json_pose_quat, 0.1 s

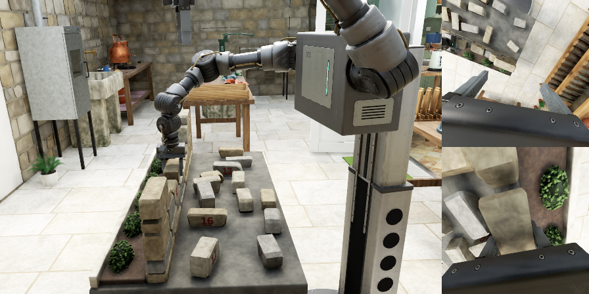R 580 -323 139, -1 -4 -100, 98 -18 0, 56. L 545 140 671, 0 0 -100, 0 100 0, 110. Base. Camera 629 1060 702, -17 -93 -32, -98 19 -3
{"right": {"position": [0.580, -0.323, 0.139], "rotation": [0.014, 0.768, 0.640, -0.015], "gripper": 0.056}, "left": {"position": [0.545, 0.140, 0.671], "rotation": [0.001, 0.000, -1.000, 0.000], "gripper": 0.110}, "base": [0.000, 0.000, 0.000]}

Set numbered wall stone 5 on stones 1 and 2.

{"right": {"position": [0.581, -0.313, 0.128], "rotation": [0.010, 0.771, 0.637, -0.012], "gripper": 0.044}, "left": {"position": [0.544, 0.141, 0.671], "rotation": [0.000, 0.000, -1.000, 0.000]}}
